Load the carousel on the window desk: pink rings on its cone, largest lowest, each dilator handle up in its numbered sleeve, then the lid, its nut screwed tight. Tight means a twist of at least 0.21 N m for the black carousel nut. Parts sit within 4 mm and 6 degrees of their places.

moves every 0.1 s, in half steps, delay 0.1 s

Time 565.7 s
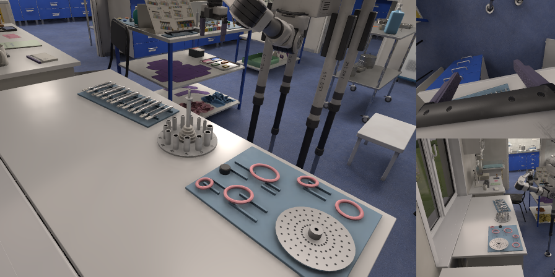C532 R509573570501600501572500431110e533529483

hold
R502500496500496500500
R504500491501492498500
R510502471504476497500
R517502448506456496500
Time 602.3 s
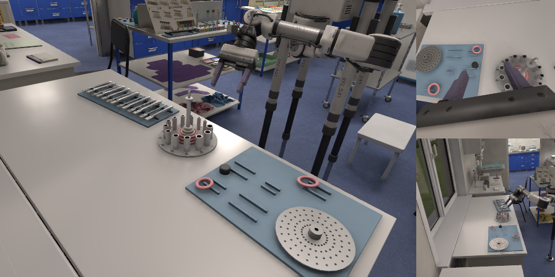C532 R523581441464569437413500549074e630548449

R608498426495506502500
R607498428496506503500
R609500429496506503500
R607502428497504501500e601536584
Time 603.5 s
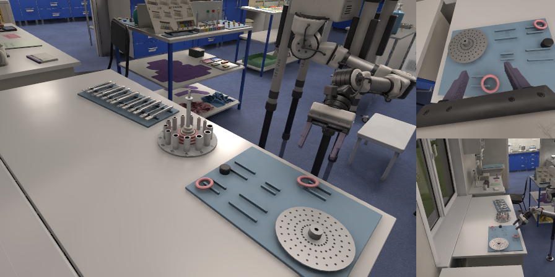C532 R579611402457565437417500556074e677586491

R502578501e496544518
R501540503
R502512501
R500504500
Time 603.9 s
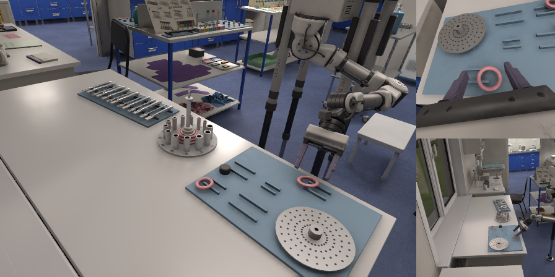C532 R579622402457564436417500556074e676593494

hold
hold
R500502500496500498493
R497506501495500497500
R496518503494500495500
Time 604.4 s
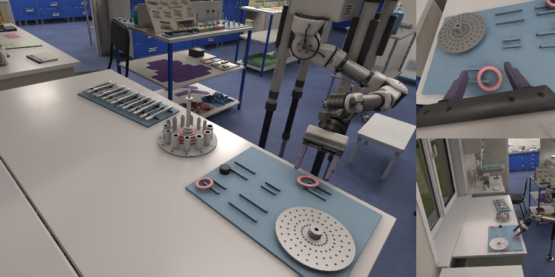C532 R579622402458564436417502556074e676594494

R497528501492500494500
R500536500
R500534500
R500524500
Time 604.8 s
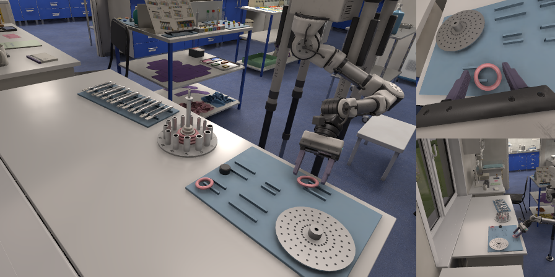C532 R579628403460562433417507556067e675599496

R500512500
R500510500
hold
hold
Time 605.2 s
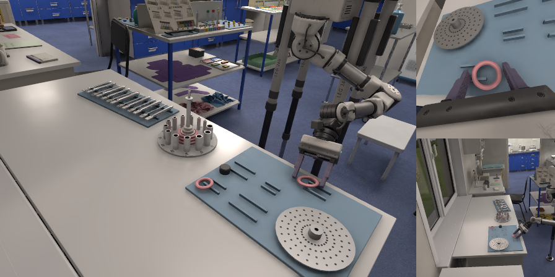C532 R579629402460561432417508556067e675599497

R499510502502500501488
hold
hold
R502508501
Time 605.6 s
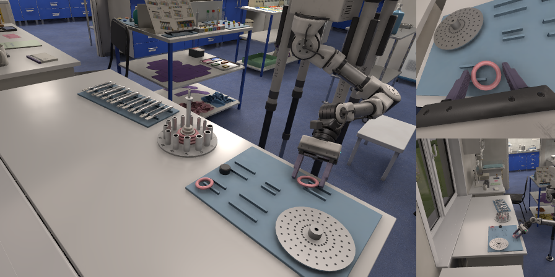C532 R579630402459561432418509556064e675600497

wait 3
R501508503504498500496
hold
hold
R501490503
R501468503
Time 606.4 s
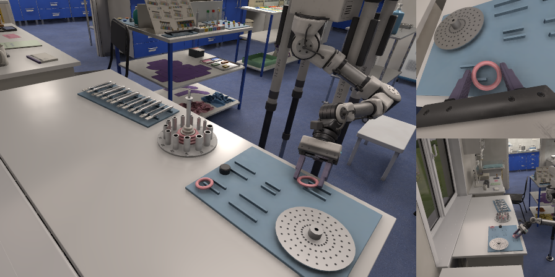C532 R579630402460561432418509556058e675599496

R499422502
R494388504e511432470
R475374514e503424457
R452382525502500501500e493434447
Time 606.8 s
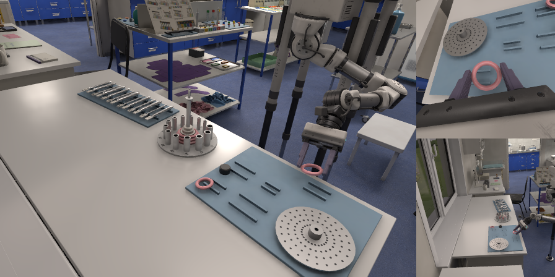C532 R578612403460562433417507555058e676587490

R421410541501498503500e471452432
R399440555504496502500
R387460562504496502500
R383468565505496503500
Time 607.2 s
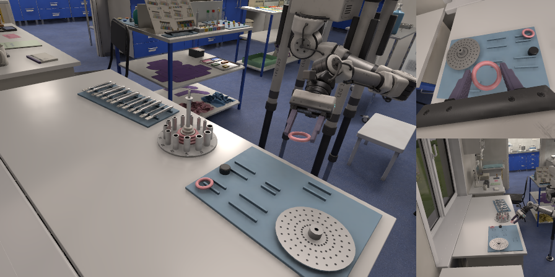C532 R561595413461563433416505554058e666579474

R383472565507494504500
R383474565509492504500
R383476565509492504500e376462413
R385476566509494504500
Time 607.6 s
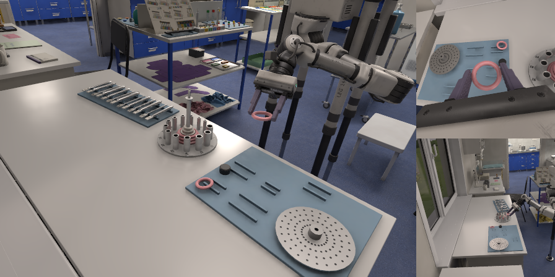C532 R537589427462566435414500550058e642572454

R385474566509494504500
R383476565509494504500
R382478566507496504500e353452467
R385478566505496503500e363430483
